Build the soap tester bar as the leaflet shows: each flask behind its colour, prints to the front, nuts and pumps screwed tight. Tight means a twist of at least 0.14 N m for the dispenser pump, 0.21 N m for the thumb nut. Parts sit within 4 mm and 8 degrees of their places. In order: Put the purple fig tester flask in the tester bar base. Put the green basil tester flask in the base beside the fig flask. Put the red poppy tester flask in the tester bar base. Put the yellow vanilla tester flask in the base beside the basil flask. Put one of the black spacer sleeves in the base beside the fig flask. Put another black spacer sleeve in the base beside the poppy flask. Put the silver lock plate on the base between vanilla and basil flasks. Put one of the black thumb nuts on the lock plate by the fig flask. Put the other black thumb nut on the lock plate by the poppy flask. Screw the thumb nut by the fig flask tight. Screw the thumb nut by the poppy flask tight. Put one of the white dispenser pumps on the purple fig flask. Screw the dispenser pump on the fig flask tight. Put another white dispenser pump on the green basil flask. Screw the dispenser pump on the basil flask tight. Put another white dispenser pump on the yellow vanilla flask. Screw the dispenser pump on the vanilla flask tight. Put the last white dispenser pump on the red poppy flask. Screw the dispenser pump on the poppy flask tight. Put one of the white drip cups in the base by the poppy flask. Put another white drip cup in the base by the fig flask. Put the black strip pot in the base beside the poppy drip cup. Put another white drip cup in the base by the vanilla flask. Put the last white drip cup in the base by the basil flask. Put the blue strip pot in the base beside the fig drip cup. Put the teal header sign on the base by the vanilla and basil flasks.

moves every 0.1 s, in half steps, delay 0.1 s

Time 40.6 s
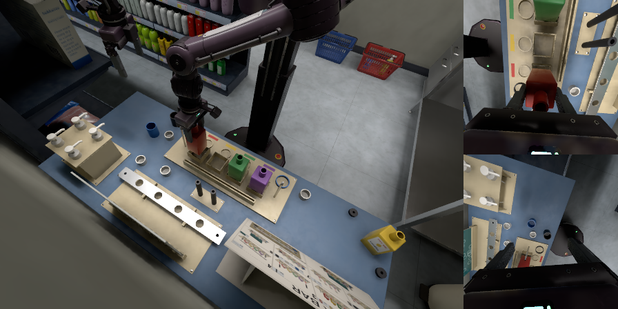C557 R427609405500600500519500598110e427514475 L478650366500600500448500415056e544545361

L504498501
hold
hold
hold
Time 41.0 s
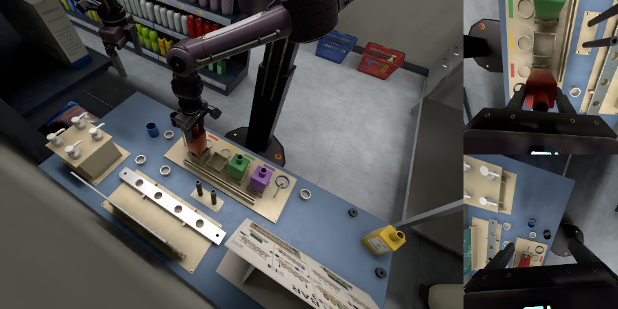C557 R427609405500600500519500598110e427514476 L478651366500600500448500415056e543545361

hold
hold
L506506500500502500500
L507516498
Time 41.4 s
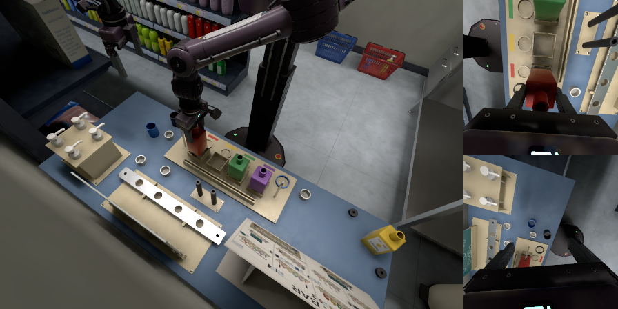C557 R427609405500600500519500598110e427514476 L478651366500600500447500415056e543545361

L506526500
L504530501
L504530501
L503526500500500500512
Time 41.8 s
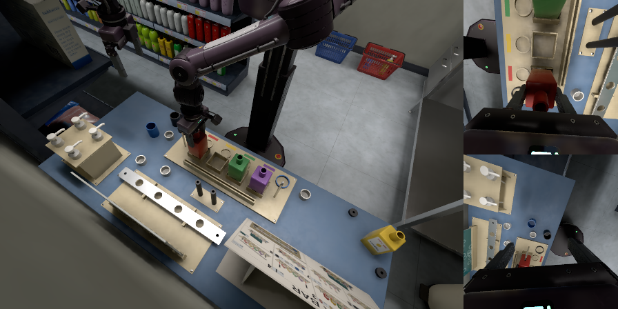C557 R427609405500600500519500598110e427514476 L479658365500600500447500415056e543549362

L503514503
L503502503
hold
hold
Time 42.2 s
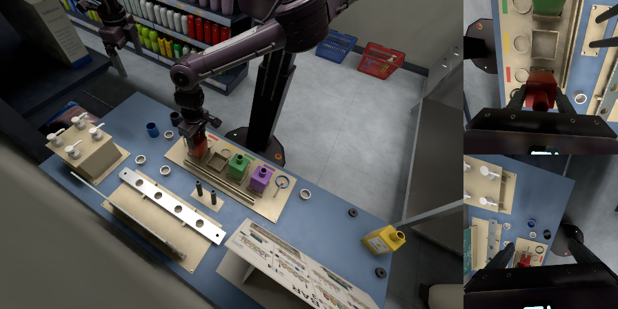C557 R427609405500600500519500598110e427514476 L478660365500600500447500415061e542551364

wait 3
L504498501
hold
L507498498
hold
L506498500
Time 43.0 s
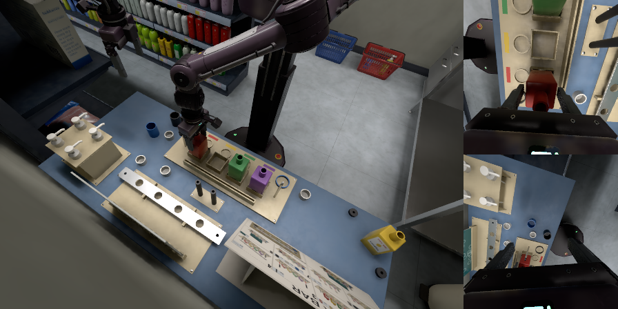C557 R427609405500600500519500598110e427514475 L479660365500600500447500415068e542551363

hold
hold
L504494501
L504476501
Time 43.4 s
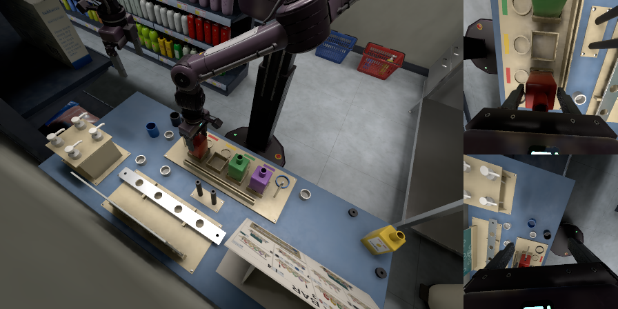C557 R427609405500600500519500598110e427514475 L479660365500600500447500415068e543551363

L503454500
L503440500
L506438500e505462491
L511442499e508460491
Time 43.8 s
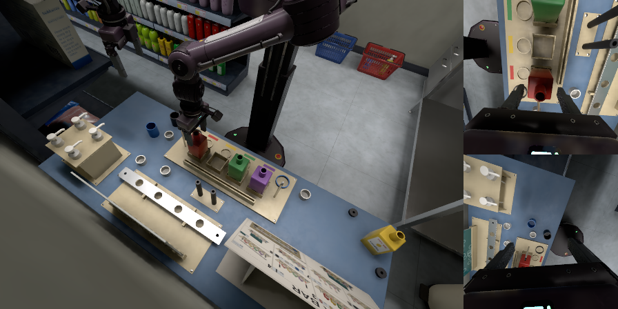C557 R427609405500600500519500598110e427514475 L479650365500600500447500415068e544546361

L521448491500502500500
L548462475500504500500
L576480460500506500503
L600492446500508500500
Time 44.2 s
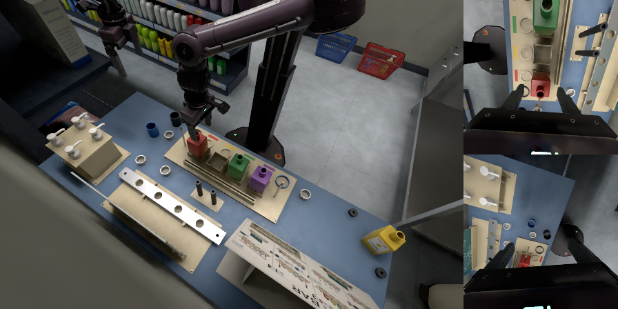C557 R427609405500600500519500598110e428514476 L486641361500600499445500416068e550538356

L612496438500510500500e589478458
L616498436500510500500e598480463
L616498439500510500500e599484471
L616500439501510498500e599484480
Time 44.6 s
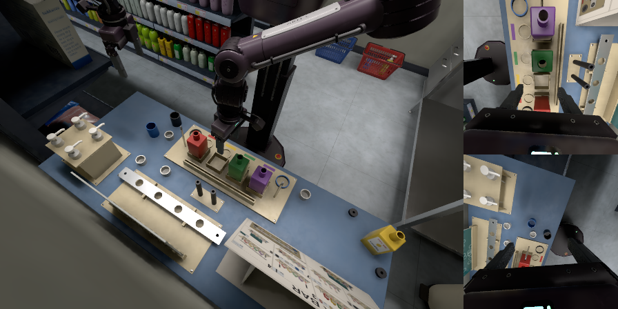C557 R427609405500600500519500598110e427514476 L510640348500600499439499421071e571533346

L614498438501510498500e594486489
L614498438500510500500e603502494
L614500438500510500503e605512501
L617500437500510500500e598520508
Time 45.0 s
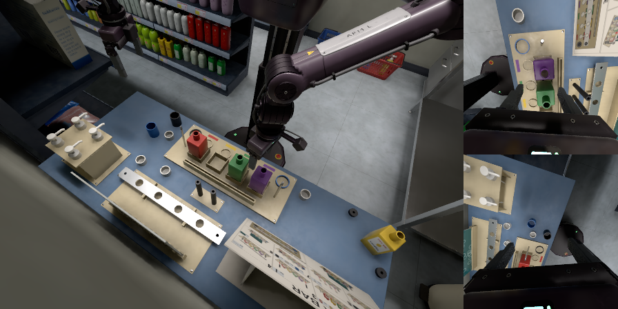C557 R427609405500600500519500598110e427514476 L535640334499600500433499426071e595531343

L616498436500510500500e590518515
L614500438500510500500e588520520
L614500438500510500500
L614498438500510500500e567516526
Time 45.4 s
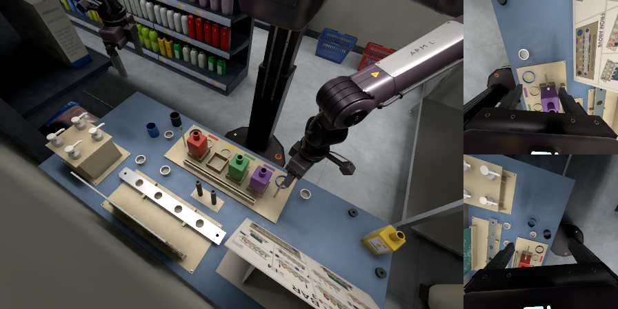C557 R427609405500600500519500598110e427514476 L560640320499600500428499431074e618534347

L613498439498510499500e551514523
L612498438498510499500e543510521
L613500436498510499503e527504515
L614500438500510500500e524512512
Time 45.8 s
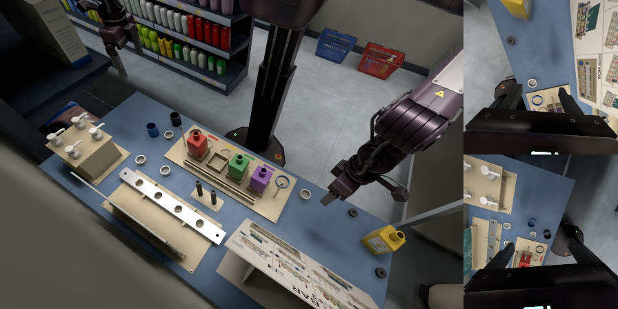C557 R427609405500600500519500598110e427514475 L585640306500600500423500437074e631537353

L612496438500510500500
L612498441498510499500
L610498439498510499504
L605498443498510499500
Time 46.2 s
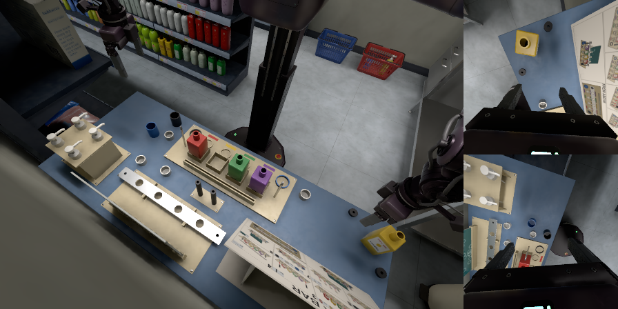C557 R428609405500600500519500598110e427514475 L611640292499600500418500443078e635539355

L591498449498508499500
L570508462500506500500
L545518475500504500500
L522522490498502499500
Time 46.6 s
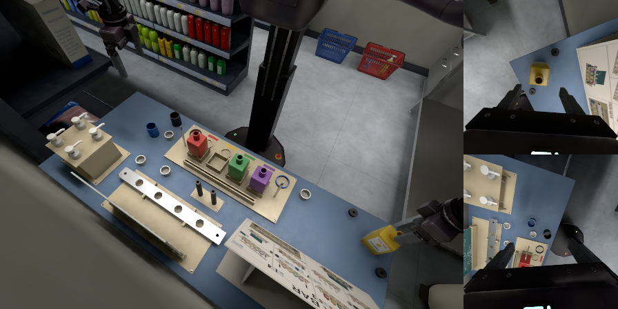C557 R428609405500600500519500598110e427514475 L629642281499600501415500448078e629542352

L506520500
L500512506
L500502506
hold
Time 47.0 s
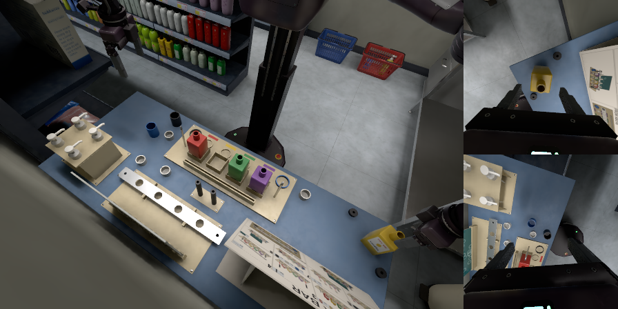C557 R427609405500600500519500598110e427514476 L631646281500600500415500448078e625545350

hold
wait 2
L498496506
L495496506
L495496506
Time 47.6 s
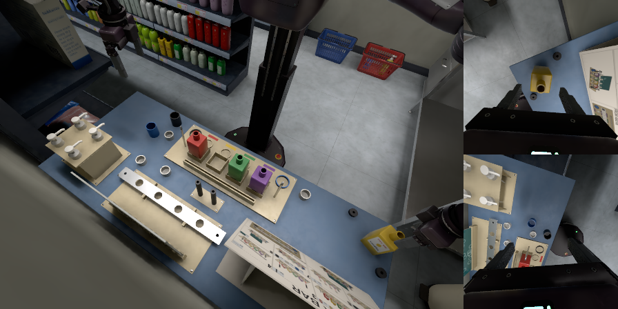C557 R427609405500600500519500598110e427514476 L631646280500600500415500448078e626545350

hold
hold
hold
L496518507500502500500
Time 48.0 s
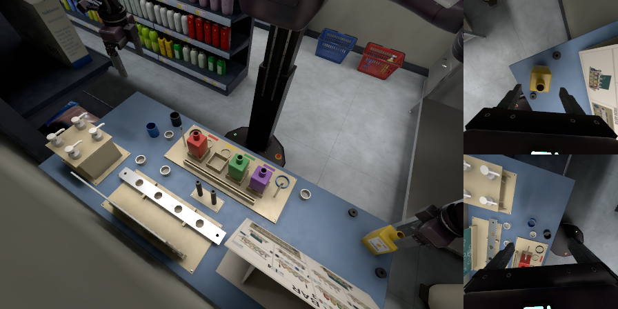C557 R428609405500600500519500598110e427514476 L630646281500600500415500448078e626545350

L495540509500504500500
L496554507
L499558504
L499552504
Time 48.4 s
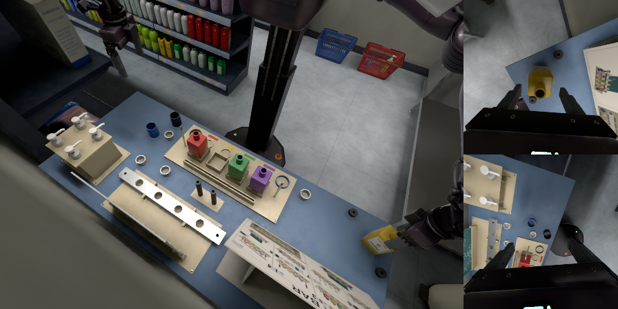C557 R428609405500600500519500598110e427514476 L629656281500600500414500449078e623550349

L499540504498500499460
L499520504497500500460
L499504504499500502460
hold
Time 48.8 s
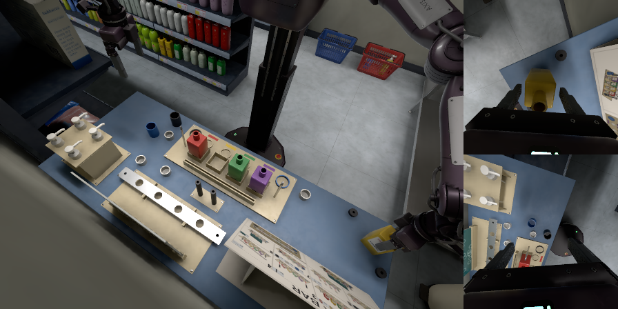C557 R427609405500600500519500598110e427514476 L629663281500600500414499449078e619556349

hold
hold
hold
L499496504498500499460
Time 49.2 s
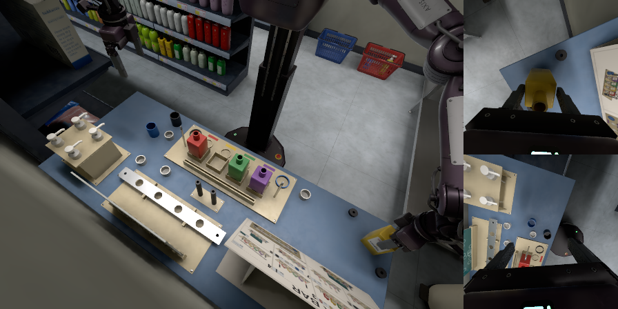C557 R428609405500600500519500598110e427514476 L629663281499600500414500449058e619557349

L499496504498500499490
L500496506500500500490
L500496506500500500490
hold
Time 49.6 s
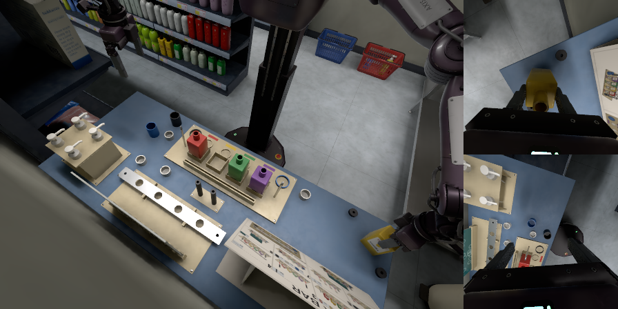C557 R428609405500600500519500598110e427514476 L630663281500600500414500450056e619556349

hold
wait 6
L496474507
L491450511
L477424517
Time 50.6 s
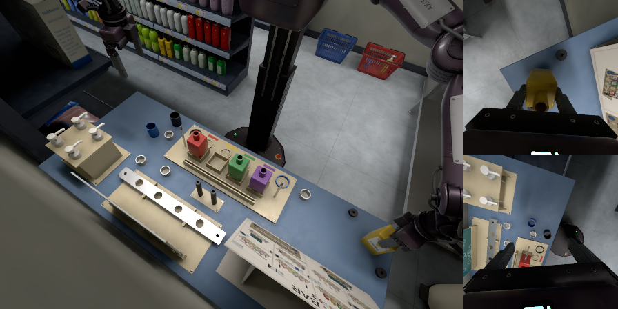C557 R428609404500600500519500598110e427514476 L629662282500600500414500450056e621555349

L464406527
L455392530
L451386532
L447384531
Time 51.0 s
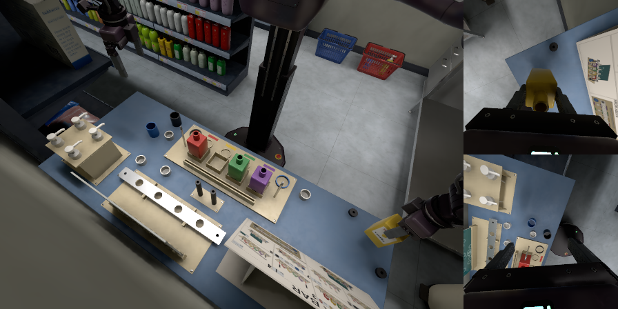C557 R428609405500600500519500598110e427514476 L622643286500600499414500450056e633542354

L448388529503502500500
L450402531503508500500
L447416531502514501500e499472502
L442424534500522500500e495452503
